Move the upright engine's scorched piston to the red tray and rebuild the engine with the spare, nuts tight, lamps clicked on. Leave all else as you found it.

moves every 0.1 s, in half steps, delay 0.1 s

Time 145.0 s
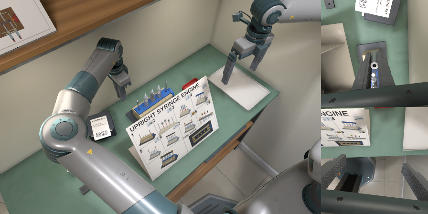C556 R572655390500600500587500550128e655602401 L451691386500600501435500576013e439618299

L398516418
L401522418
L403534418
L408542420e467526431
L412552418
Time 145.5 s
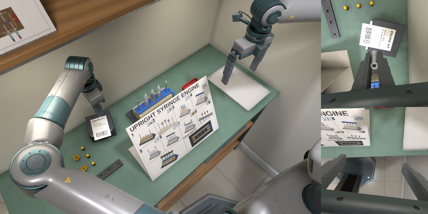C556 R572655390500600500587500550128e655602401 L431695371500600500435500576013e430622285

L416558420
L420564421
L423568421
L425570423
L426572421
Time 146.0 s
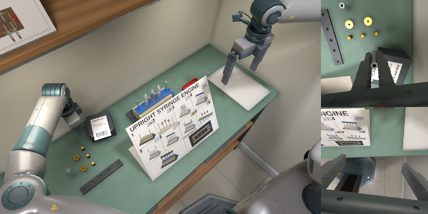C556 R572655390500600500587500550128e655602401 L411710352500600500435500576013e423631266

L425570423
L429570424e491532455
L439566434
L450562448
L470564468
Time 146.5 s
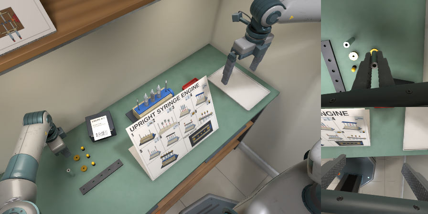C556 R572655390500600500587500550128e655602401 L395726336501600500435500576013e421638256

L486568483
L496558493
L500540497
L501520499
hold
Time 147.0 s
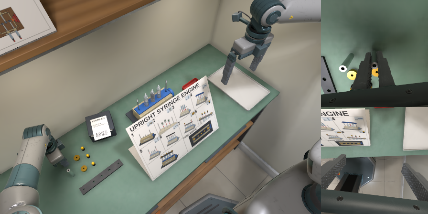C556 R572655390500600500587500550128e655602401 L392738333500600500435500576013e421643257

hold
hold
hold
L503502500500500500519
hold
hold
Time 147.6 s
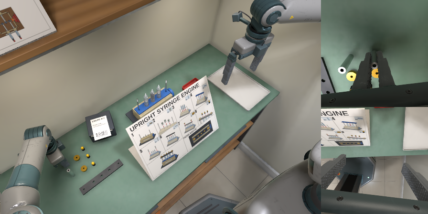C556 R572655390500600500587500550128e655602401 L392739333500600500435500576031e421644257

hold
L504486499
L504472499
L504448499
L501420499
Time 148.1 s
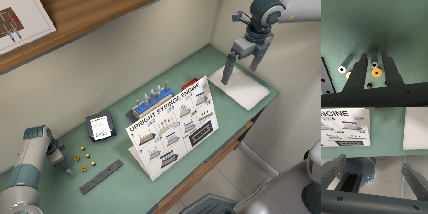C556 R572655390500600500587500550128e655602401 L392737333500600500435500576032e421642256

L504406501e501462496
L513410507e503462500
L528428520500500500528e504466510
L547446535
L567458549
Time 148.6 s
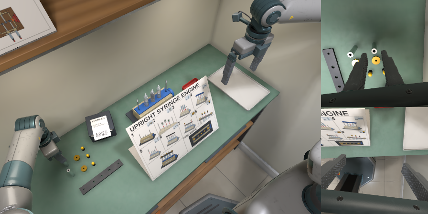C556 R572655390500600500587500550128e655602401 L394719335500600501435499576056e421635255

L581462563
L592462572
L598460575
L599458576e517472573
L599460576
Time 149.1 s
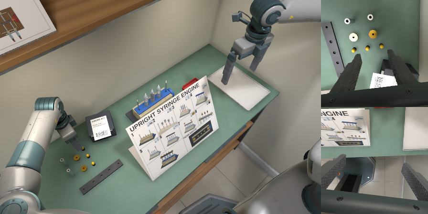C556 R572655390500600500587500550128e655602401 L412711349500600500435500576060e423630267

L599460576
L599462576
L598460575
L598460575e536474583
L598460575e541472586
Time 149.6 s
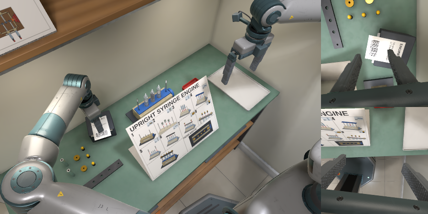C556 R572655390500600500587500550128e655602401 L434703366500600500435500576060e429624283

L596460576
L599464576
L599470576
L601482577
L601492577
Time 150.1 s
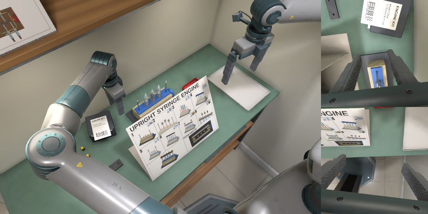C556 R572655390500600500587500550128e655602401 L453696382500600500435500576060e437620298

L599502579
L599506579e573504592
L601508577
L599506576
L585506565
